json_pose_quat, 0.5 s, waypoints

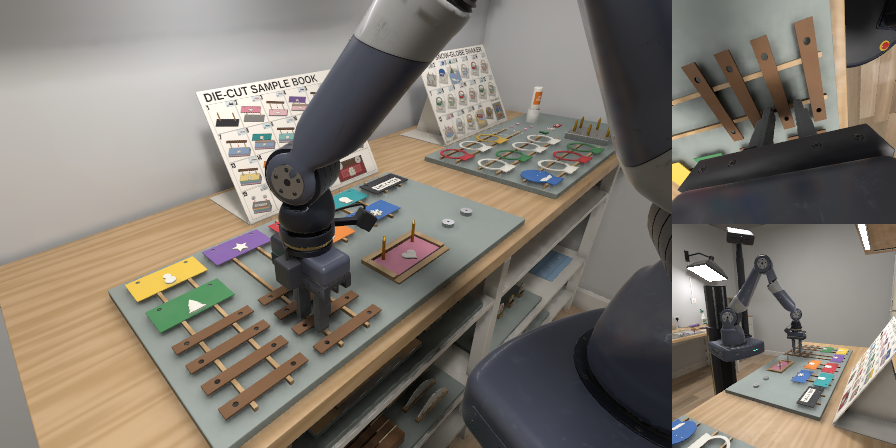R 347 283 35, 0 0 -100, -93 -36 -1, 29. Base. Camera -64 402 428, 81 -31 -50, -37 -93 -2
{"arm": {"position": [0.347, 0.283, 0.035], "rotation": [0.003, -0.823, 0.568, -0.001], "gripper": 0.029}, "base": [0.000, 0.000, 0.000]}

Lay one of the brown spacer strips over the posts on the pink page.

{"arm": {"gripper": 0.013}}
